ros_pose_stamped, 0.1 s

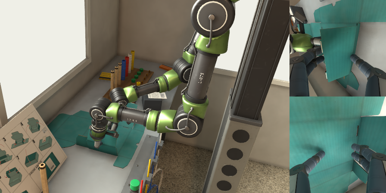R 456 30 34, 13 36 -92, -5 93 35, 64, tips 0 -40 145, 12 41 147, -12 41 147. L 454 117 112, 10 -67 -73, 10 74 -67, 63, tips 0 39 145, 12 -40 147, -12 -40 147. Base. Camera 68 1042 920, 19 -84 -51, -96 -27 9
right_pose: {position: {x: 0.4564, y: 0.0301, z: 0.0340}, orientation: {x: -0.013, y: 0.981, z: 0.181, w: 0.069}}
right_gripper: {position: 0.0635}
right_thumb: {thumb_x: 0.0000, thumb_y: -0.0399, thumb_z: 0.1454}
right_index: {index_x: 0.0115, index_y: 0.0407, index_z: 0.1467}
right_middle: {middle_x: -0.0115, middle_y: 0.0407, middle_z: 0.1467}
left_pose: {position: {x: 0.4541, y: 0.1172, z: 0.1119}, orientation: {x: 0.027, y: 0.930, z: -0.361, w: 0.064}}
left_gripper: {position: 0.0626}
left_thumb: {thumb_x: 0.0000, thumb_y: 0.0394, thumb_z: 0.1449}
left_index: {index_x: 0.0115, index_y: -0.0404, index_z: 0.1468}
left_middle: {middle_x: -0.0115, middle_y: -0.0404, middle_z: 0.1468}
base: {forward: 0.0000, left: 0.0000, turn_left: 0.000}

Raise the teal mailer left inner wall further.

right_pose: {position: {x: 0.4562, y: 0.0305, z: 0.0268}, orientation: {x: -0.014, y: 0.979, z: 0.191, w: 0.069}}
right_gripper: {position: 0.0727}
right_thumb: {thumb_x: 0.0000, thumb_y: -0.0486, thumb_z: 0.1464}
right_index: {index_x: 0.0115, index_y: 0.0413, index_z: 0.1465}
right_middle: {middle_x: -0.0115, middle_y: 0.0413, middle_z: 0.1465}
left_pose: {position: {x: 0.4544, y: 0.1499, z: 0.1352}, orientation: {x: 0.027, y: 0.929, z: -0.364, w: 0.064}}
left_gripper: {position: 0.0621}
left_thumb: {thumb_x: 0.0000, thumb_y: 0.0388, thumb_z: 0.1459}
left_index: {index_x: 0.0115, index_y: -0.0407, index_z: 0.1468}
left_middle: {middle_x: -0.0115, middle_y: -0.0407, middle_z: 0.1468}
base: {forward: 0.0000, left: 0.0000, turn_left: 0.001}
